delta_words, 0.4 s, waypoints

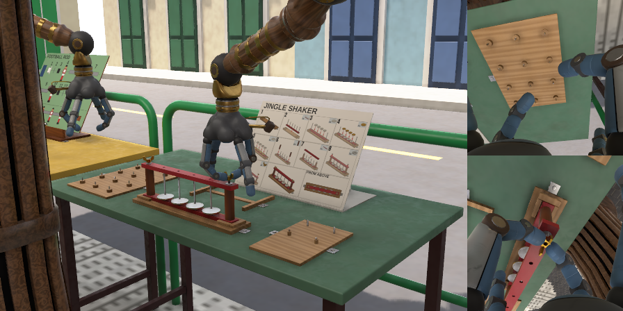R -19 395 1331, 0 100 0, -90 0 -43, 9, tips 0 -13 163, 120 0 174, 0 15 163, -121 0 174. L -494 339 1764, 0 100 0, -99 0 13, 55, tips 0 38 168, 146 0 157, 0 -37 168, -146 0 157. Base. Camera 520, 0 24 97, 100 2 0

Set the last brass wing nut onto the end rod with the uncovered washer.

R down 6 close 9t500503498i500500500m499496497r500500500 L right 0 tipaway 0 close 1t500499500i500500500m500500500r500500500 B500500500
